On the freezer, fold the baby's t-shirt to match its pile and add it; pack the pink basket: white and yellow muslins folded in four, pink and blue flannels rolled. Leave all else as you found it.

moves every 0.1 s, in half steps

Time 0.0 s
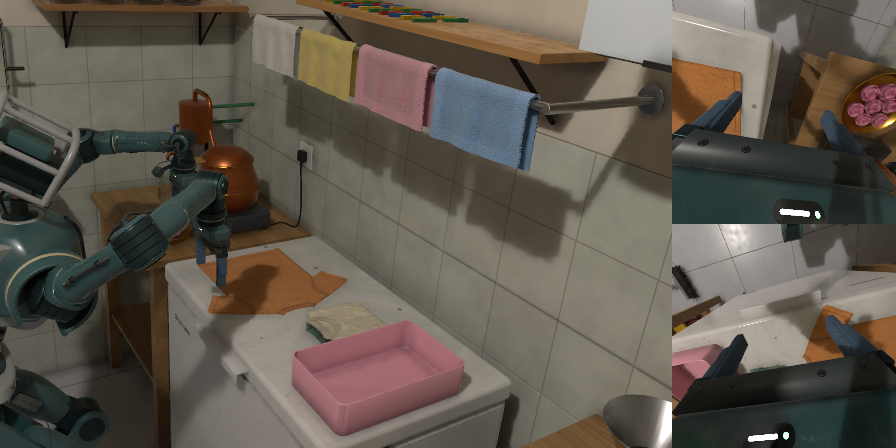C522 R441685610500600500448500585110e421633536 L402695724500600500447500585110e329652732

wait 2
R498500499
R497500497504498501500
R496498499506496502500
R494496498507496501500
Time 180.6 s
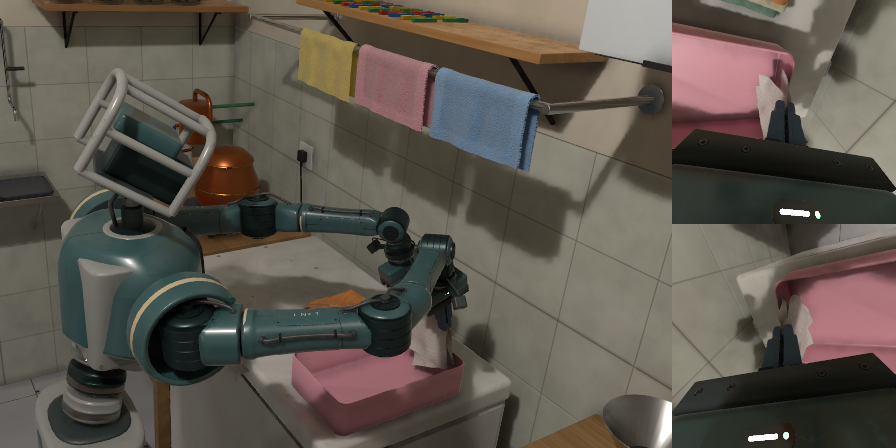C522 R575689574524594525420534451003e531641492 L560689597534593511580465549002e468645606

hold
hold
hold
L500500500499500502500
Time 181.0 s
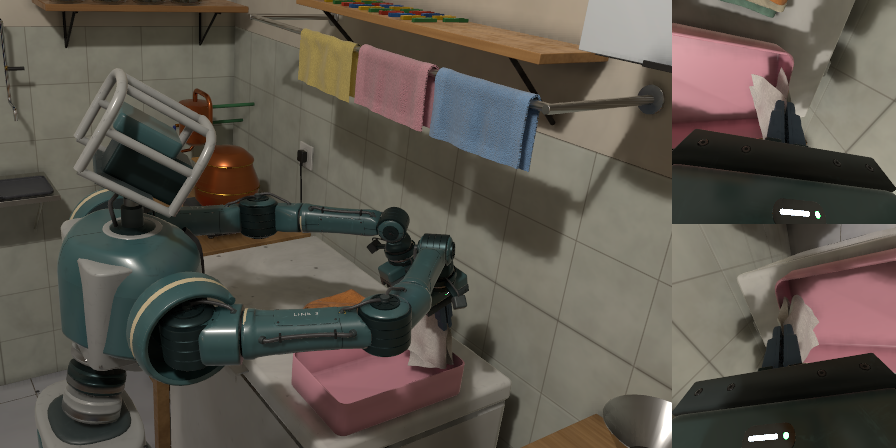C522 R575689574525594525420534451003e531641492 L560689597534593511580465549002e468645606

hold
hold
hold
hold
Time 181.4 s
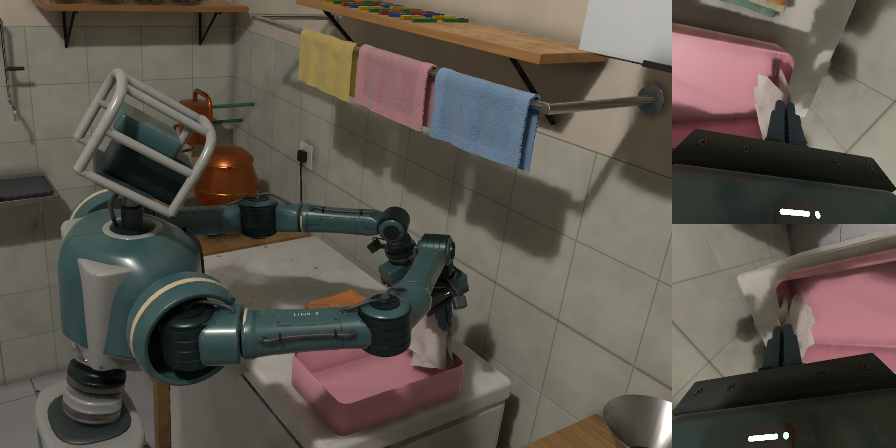C522 R575689574525594525420534451003e531641492 L560689597534594510580466549002e468645605

hold
hold
hold
hold
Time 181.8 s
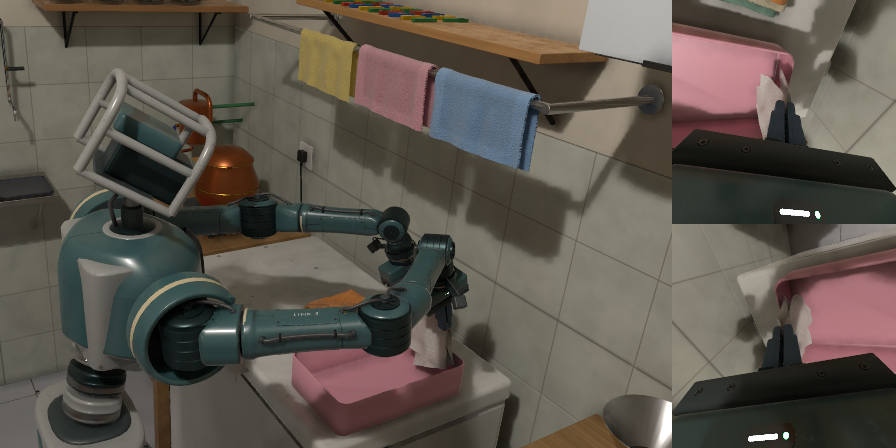C522 R575689574525594525420534451003e531641492 L560689597534593510580466549002e468645605

hold
hold
hold
hold
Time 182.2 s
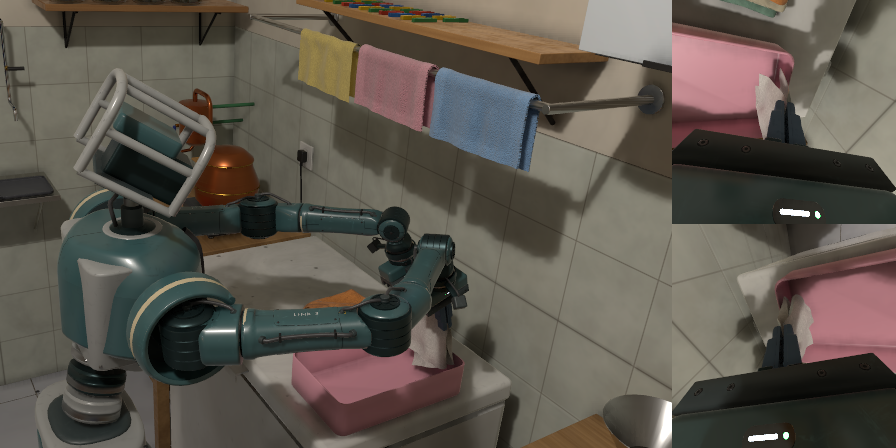C522 R575689574525594525420534451003e531641492 L560689597534593510580466549002e468645605

hold
R489496491497500503500 L488498493500500503500
R479494485498500506500 L476494485498500506500
R473492483498500506500 L470492483496500507500
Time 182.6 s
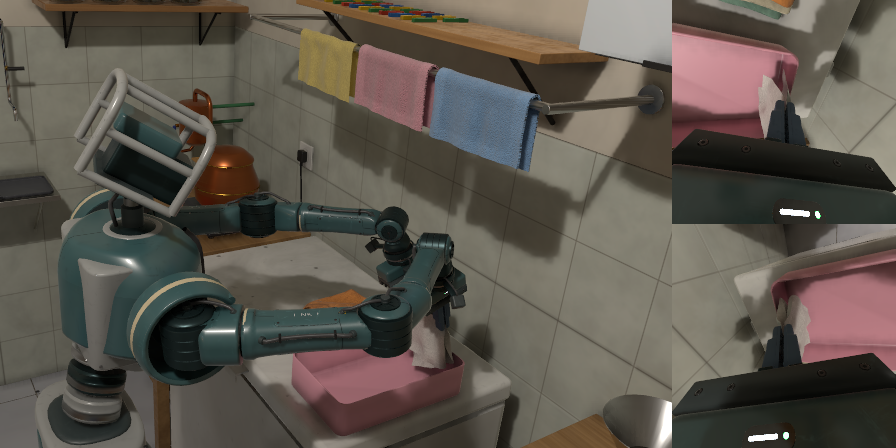C522 R572688573523594524419532450003e531640491 L558688596532594510581467549002e468645607

R471492481495500506500 L470492483495500506500
R473492483495500506500 L471494484495500506500
R473494483498500506500 L471494484496500507500
R473496483498500506500 L471494484498500506500
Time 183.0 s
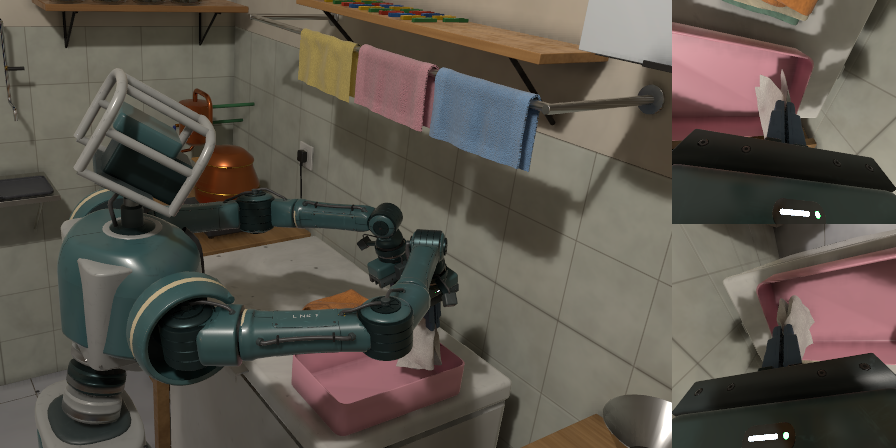C522 R566687569519596522418528449003e531639487 L552687592528596507582473550002e466645612

R474496481495500506500 L473494483498500506500e493492515
R473496483495500506500e497486485 L473496486496500507500
R473496483496500505500e499488486 L474496484495500506500
R474496481498500506500 L473496483495500506500
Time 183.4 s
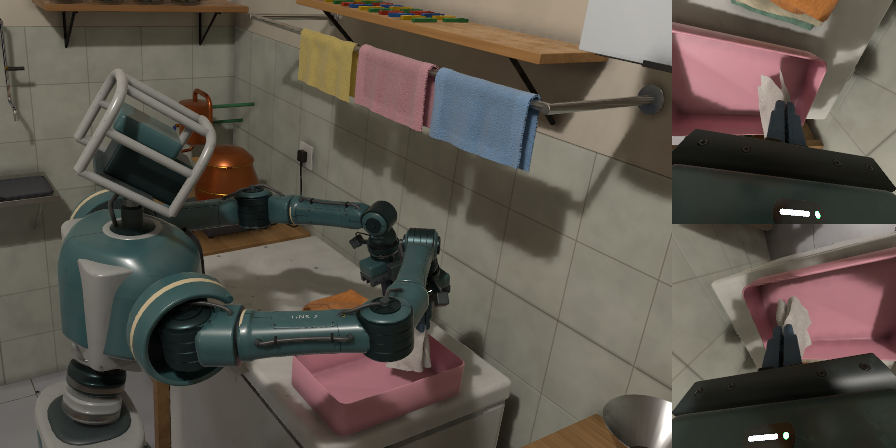C522 R560686565515597519417523448003e531637483 L546686588524597504583477551002e464644615

R474498481496500507500 L471498484496498507500
R473498483495500506500 L473500483496498507500
R473498483496500505500 L471498484498500506500
R474498484496500505500 L471498484498500506500
